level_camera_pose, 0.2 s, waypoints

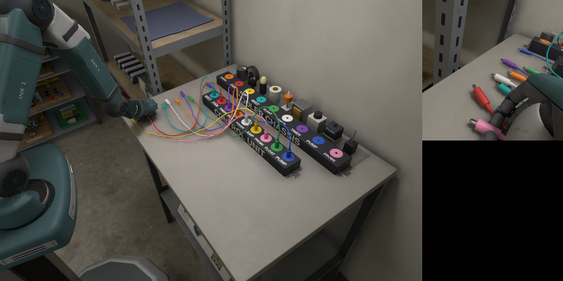R -301 690 872, -24 90 36, 79 -4 61, 0, tips 18 36 106, 19 56 108, 7 43 65. Base. Camera 1537, -5 69 72, 100 8 0
R425673468476590536579496561000t500500500i500500500m500500500 B500500500

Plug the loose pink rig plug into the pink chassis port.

R425667467479591535577493564000t502519488i504481487m500500498
